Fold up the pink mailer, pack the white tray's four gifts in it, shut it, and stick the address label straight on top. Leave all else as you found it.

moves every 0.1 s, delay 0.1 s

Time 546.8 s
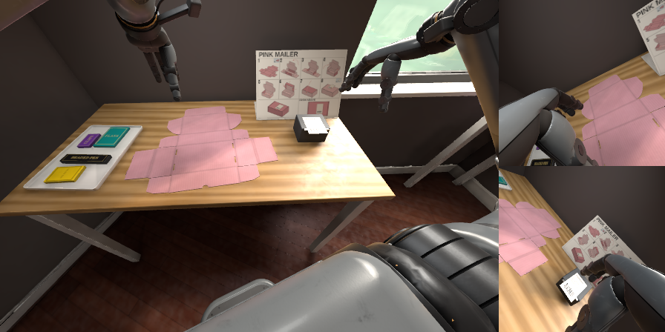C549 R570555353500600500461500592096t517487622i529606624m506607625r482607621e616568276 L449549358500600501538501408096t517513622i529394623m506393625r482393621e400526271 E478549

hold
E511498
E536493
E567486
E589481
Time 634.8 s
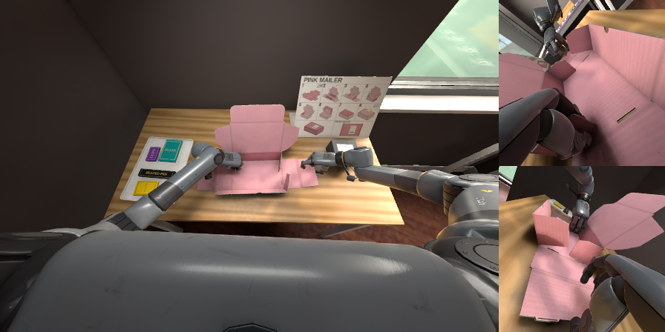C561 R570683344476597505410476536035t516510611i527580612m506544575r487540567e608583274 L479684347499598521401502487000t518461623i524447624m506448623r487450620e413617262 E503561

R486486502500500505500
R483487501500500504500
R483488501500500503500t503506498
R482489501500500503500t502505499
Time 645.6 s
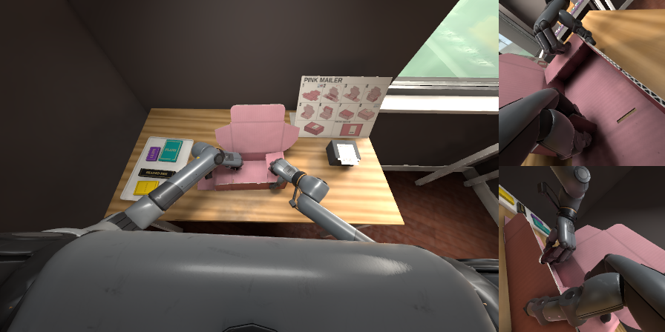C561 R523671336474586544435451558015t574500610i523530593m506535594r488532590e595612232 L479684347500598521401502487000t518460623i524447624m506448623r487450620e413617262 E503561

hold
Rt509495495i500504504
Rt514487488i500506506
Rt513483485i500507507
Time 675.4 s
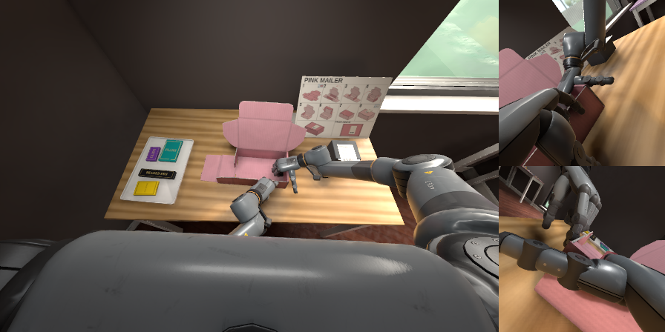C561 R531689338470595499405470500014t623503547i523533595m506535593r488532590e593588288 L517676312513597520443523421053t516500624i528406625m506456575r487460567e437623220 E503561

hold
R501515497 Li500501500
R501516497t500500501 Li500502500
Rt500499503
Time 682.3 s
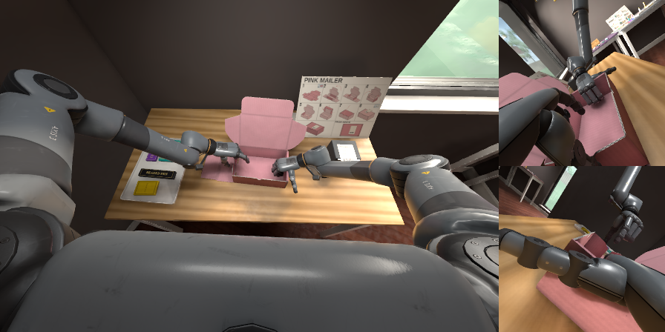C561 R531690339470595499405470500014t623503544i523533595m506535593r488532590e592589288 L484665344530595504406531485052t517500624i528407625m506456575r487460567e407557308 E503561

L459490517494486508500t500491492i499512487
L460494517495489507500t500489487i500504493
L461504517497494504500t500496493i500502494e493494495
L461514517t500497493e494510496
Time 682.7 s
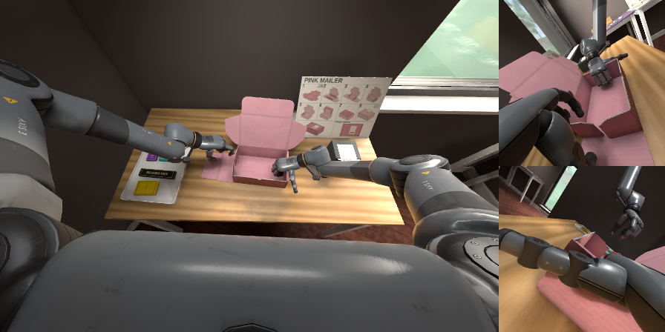C561 R531690339470595499405470500014t623503544i523533595m506535593r488532590e592589288 L465661350519598502408519466036t517489614i527418615m506456575r487460567e401548305 E503561

L461521515499502500500t500497501i500506498m500500499r500500499e494521495
L462524514t500499497i500501499m500500501r500499500e494527494
L467530511500502500500t500500498m500500501r500500501e496533493
L473532508r500500501e498536493
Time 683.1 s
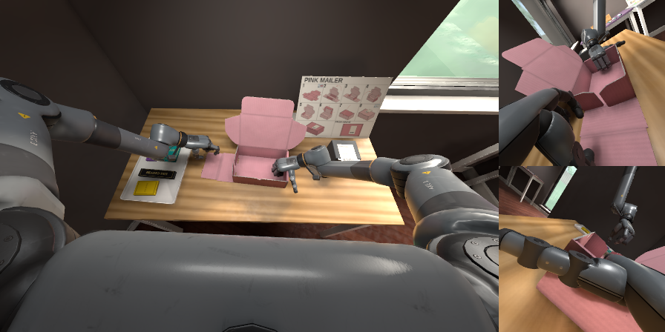C561 R531689339470595499405470500014t623503544i523533595m506535593r488532590e593589288 L448670355519598501407518468032t517487612i527421612m506456575r487459566e398555302 E503561

L485522505i500499500e499525495
L496509503m500500499e498510496
L501502503500500500500
hold
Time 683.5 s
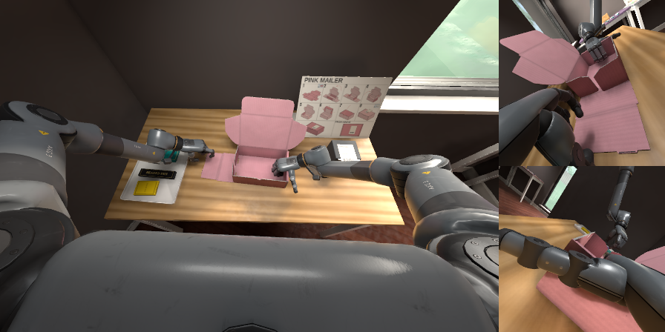C561 R531689339470595499405470500014t623503544i523533595m506535593r488532590e593589288 L443677356519598501407518468033t517488610i527420612m506456575r487460567e397565300 E503561

hold
L503516508500501500500
L505529513500503500500e519533504
L505527510e517532502
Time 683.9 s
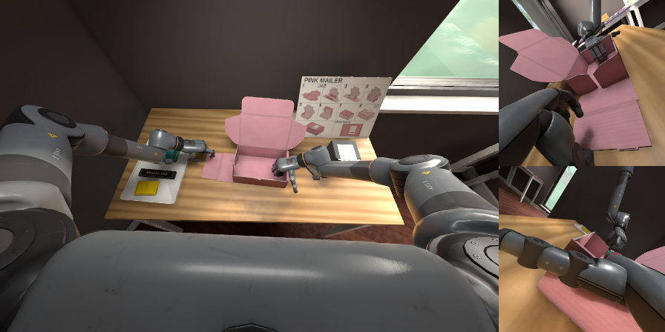C561 R531690339470595499405470500014t623503544i523533595m506535593r488532590e592589288 L443681358519598501407519470033t517488610i527420612m506456575r487460567e399568301 E503561

L503517506
L502511503500500500500
L502510502
L500506503
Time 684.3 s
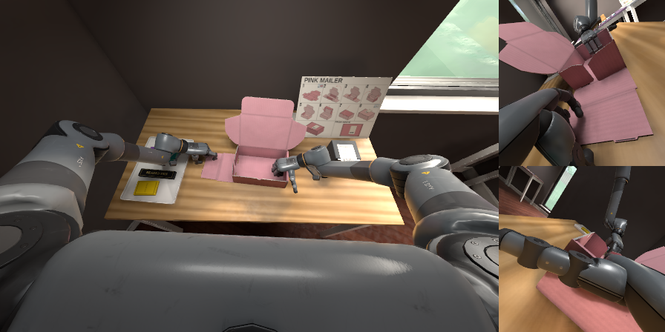C561 R531690339470595499405470500014t623503544i523533595m506535593r488532590e592589288 L444687359520598500406519471033t517487610i527420612m506456575r487460567e404578301 E503561

hold
hold
L506504502t499501501
L511504501
L514504501
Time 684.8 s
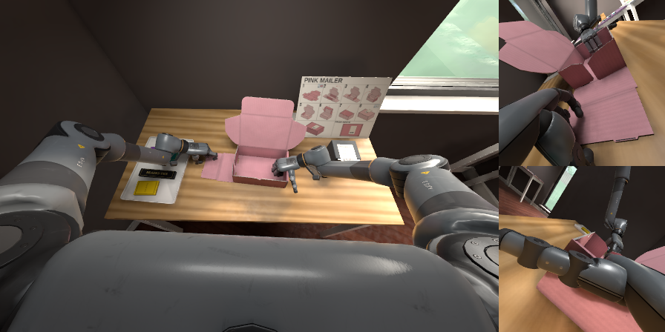C561 R531690339470595499405470500014t623503544i523533595m506535593r488532590e592589289 L445688359519598501406518471033t517487610i527420612m506456575r487460567e405578301 E503561

L513503500
L510503501t500501502
hold
Lt501499501
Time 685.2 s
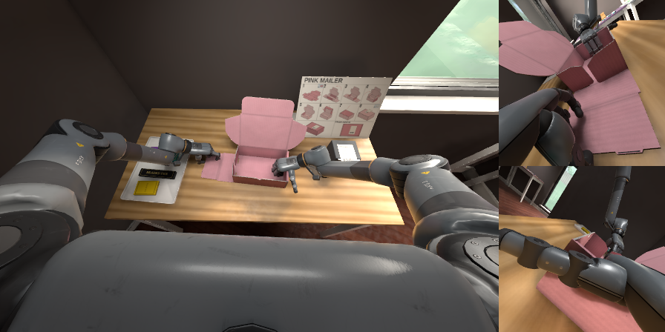C561 R531690339470595499405470500014t623503544i523533595m506535593r488532590e592589289 L448687359519598501406518471034t516489610i527420612m506456575r487460567e405577302 E503561

L505505501
L506505501
L507505501t501498500
L508505501t501497500
hold
Lt502497500
Lt502496500
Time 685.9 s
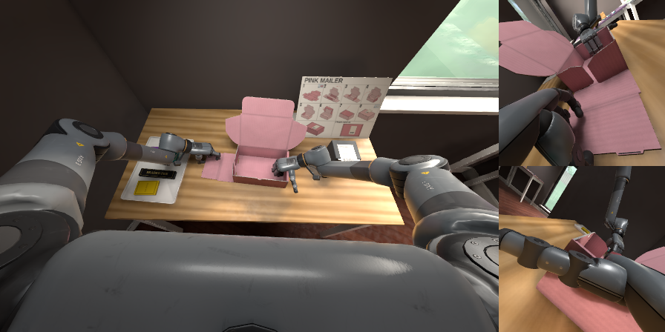C561 R531690339470595499405470500014t623503544i523533595m506535593r488532590e592589289 L448687359518598501406518471034t516489611i527420612m506456575r487460567e405577302 E503561

R501516496
hold
L508503500500500497500t502495500
L508501500500500496500
L508499500500500496500
R501516497 L507497501500500496500t503494499
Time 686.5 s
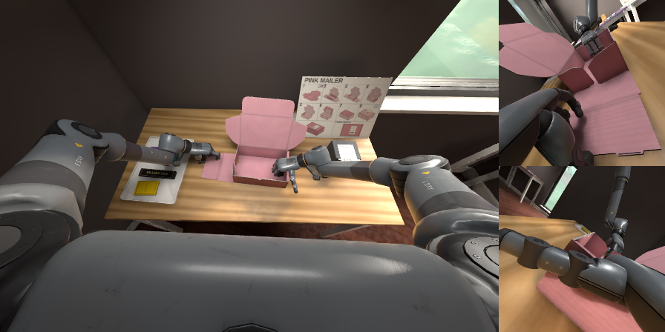C561 R531690339470595499405470500014t623503544i523533595m506535593r488532590e593589288 L448687359520598501406520471035t516489611i527420612m506456575r487460567e405577301 E503561

L507494501t504493498
L508491501500500497500
L509489501500500496500
L511487501500500496500t505493498
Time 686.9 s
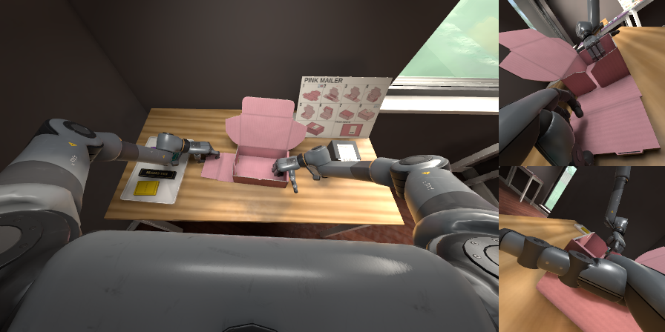C561 R531690339470595500405470500014t623503544i523533595m506535593r488532590e593589288 L448684359523597502407523472034t516489611i527420612m506456575r487460567e403576300 E503561

L513486500501500496500
L515486500501500495500t505493498
L517487500t504493498
L519488499499500496500t504493498
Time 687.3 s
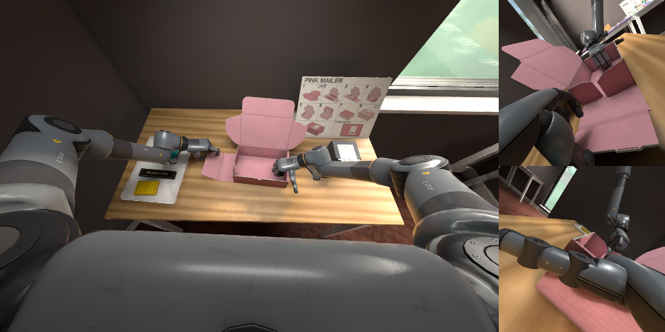C561 R531690339470595500405470500014t623503544i523533595m506535593r488532590e593589288 L450677359528596504408528472033t517488610i527420612m506456575r487460567e400572299 E503561

L520490500
L517492500
L504501501
L488510503499500500500t502497501
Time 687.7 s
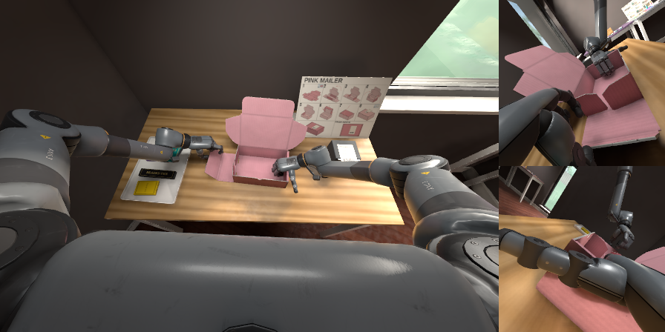C561 R531690339470595499405470500014t623503544i523533595m506535593r488532590e592589288 L455672358530595504409530472030t519485608i527420612m506456575r487460567e397569299 E503561

L479514505499500501500t501498502
L478512505499500502500t500500502
L486507504
Lt498503501e501498501
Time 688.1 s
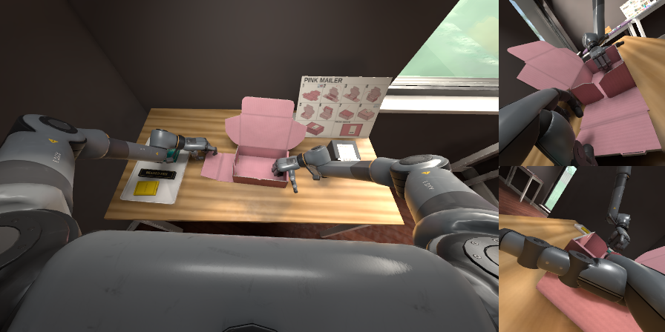C561 R531690339470595499405470500014t623503544i523533595m506535593r488532590e593589288 L446676359528596503408528472028t520483610i527420612m506456575r487460567e398571299 E503561

R500516496 Lt498504500
hold
R501516496 L501503503500499500500t499502500
L497510502502495495500
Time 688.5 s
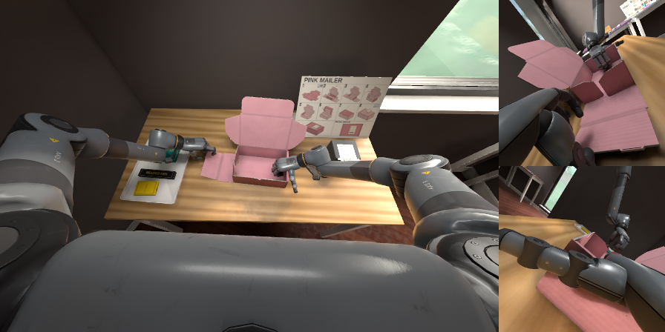C561 R530689339470595499405470500014t623503544i523533595m506535593r488532590e592589288 L445676359528596503408528472032t518487610i527420612m506456575r487460567e398571299 E503561

L492517501504491490500
L489520500504489488500
L491519501505489488500
L500513501504492492500
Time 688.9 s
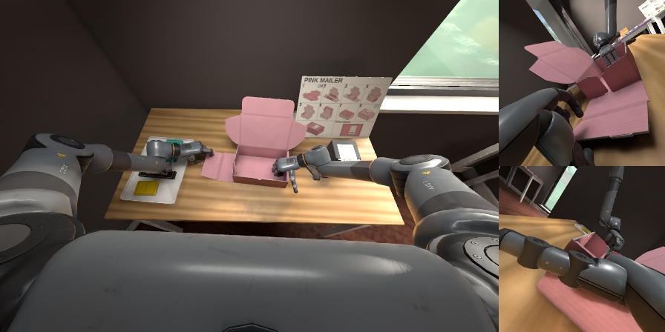C561 R531690339470595499405470500014t623503544i523533595m506535593r488532590e593589288 L443682359541591512417542463032t517487610i527420612m506456575r487460567e397580294 E503561

L510506500502497496500
L515502501
L516502501500500499500
L515501501501500498500
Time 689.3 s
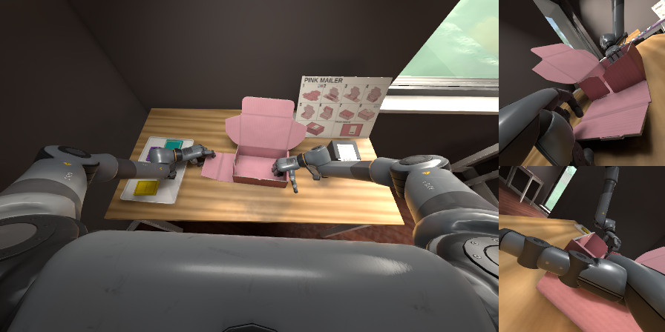C561 R531690339470595499405470500014t623503544i523533595m506535593r488532590e592589288 L445684358546587517422548461032t517487610i527420612m506456575r487460567e398585291 E503561

L514501500501500498500
L514500500501500498500
L514498500501500497500
L514491501
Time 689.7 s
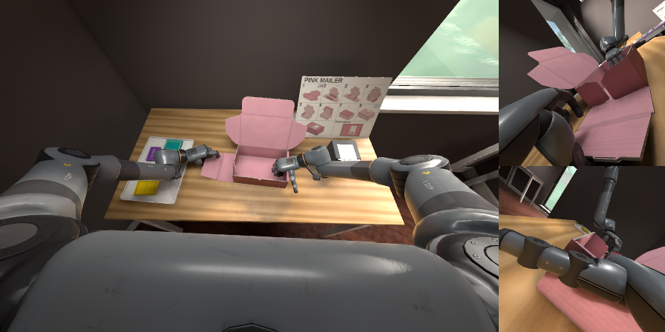C561 R531690339470595499405470500014t623503544i523533595m506535593r488532590e592589288 L451683357548586519423551461033t517487610i527420612m506456575r487460567e398586291 E503561

L514484501e491486501
L515480501500500499500e490483501
L513479501
L513479502500500499500t501500499
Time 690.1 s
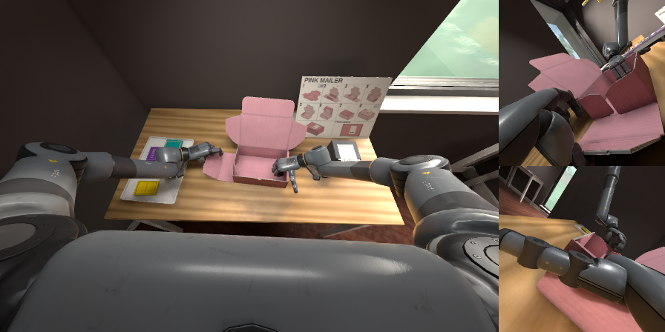C561 R531690339470595499405470500014t623503544i523533595m506535593r488532590e592589288 L457676357550584519425553462033t517488610i527420612m506456575r487460567e394581291 E503561

L513480502
L515481501
L516482501r500500499
L519484501500500499500
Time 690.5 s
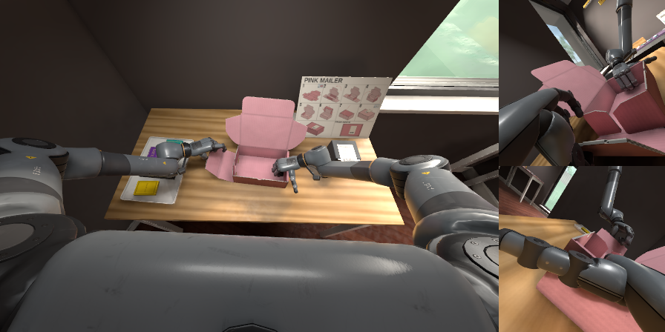C561 R531690339470595499405470500014t623503544i523533595m506535593r488532590e593589288 L462667356550584520425554462034t516489610i527420612m506456575r487459567e391576289 E503561

L521486500t502498500
L522488500500499498500
L524490500t503497500r500501499
L526493499499500497500
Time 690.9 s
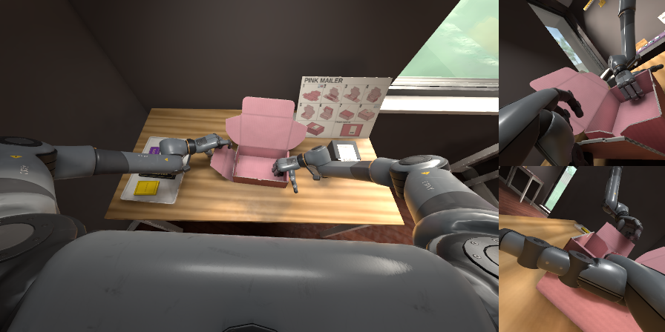C561 R531690339470595499405470500014t623503544i523533595m506535593r488532590e593589288 L470659355551583521425555463034t516489610i527420612m506456575r487459567e389573288 E503561

L522495500t503497500r500502500
L498499504498499502500e498492502
L473500507496499506500
L461499509495501509500r500501499
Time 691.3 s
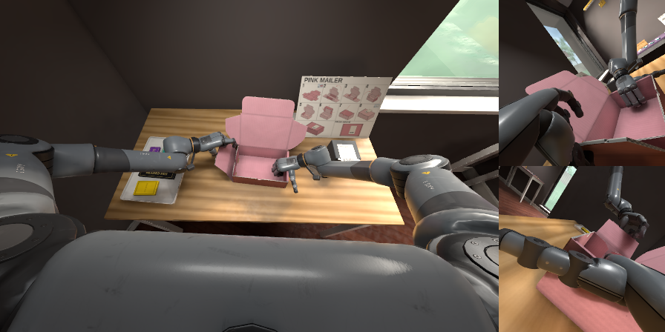C561 R531689339470595499405470500014t623503544i523533595m506535593r488532590e592589288 L474657354551584520425555463033t517488610i527420612m506456575r487460567e388572288 E503561

L464496509494503511500
L476495505496508511500t500499500
L489493502498513510500t499501500r500499500
L497493499498516509500t498501500
